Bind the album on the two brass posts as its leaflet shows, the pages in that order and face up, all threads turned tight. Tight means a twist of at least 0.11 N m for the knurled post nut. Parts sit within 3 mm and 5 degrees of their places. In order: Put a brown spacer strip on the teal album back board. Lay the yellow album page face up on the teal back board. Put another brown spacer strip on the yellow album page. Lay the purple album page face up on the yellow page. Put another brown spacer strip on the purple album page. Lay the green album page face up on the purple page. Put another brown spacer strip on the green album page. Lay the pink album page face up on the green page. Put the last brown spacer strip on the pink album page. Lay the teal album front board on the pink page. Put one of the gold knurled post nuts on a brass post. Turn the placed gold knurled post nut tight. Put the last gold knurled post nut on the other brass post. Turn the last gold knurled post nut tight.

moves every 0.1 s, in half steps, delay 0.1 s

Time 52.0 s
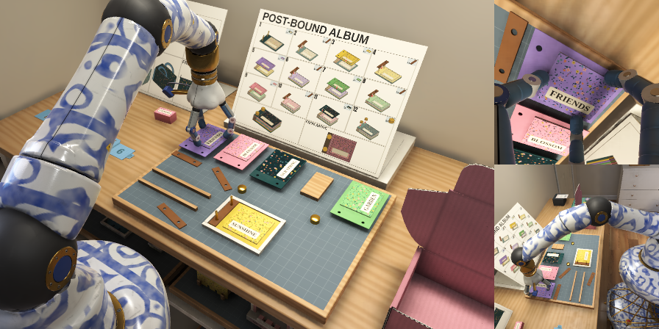C538 R472647469500600500555500583071t500457647i538522647m462522647e459551396

R500500500i496498500m504498500
Rt500498500i495498500m501500500
Rt500504499i496498499m504498499
R500500500t500508499i492496498m508496498
Rt500508499i491495498m510495498
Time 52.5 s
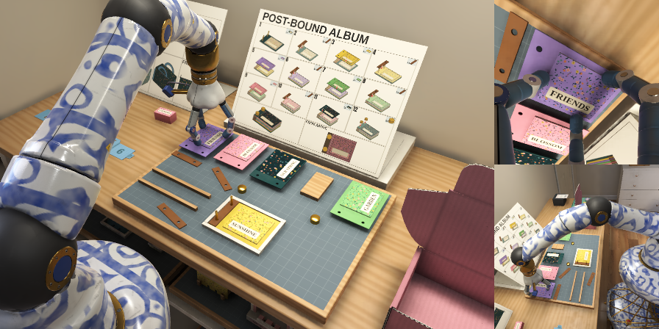C538 R472647469500600500555500583067t500458646i536520647m463520647e459551396

R500498500
hold
hold
R500490500
R501478498502502501500
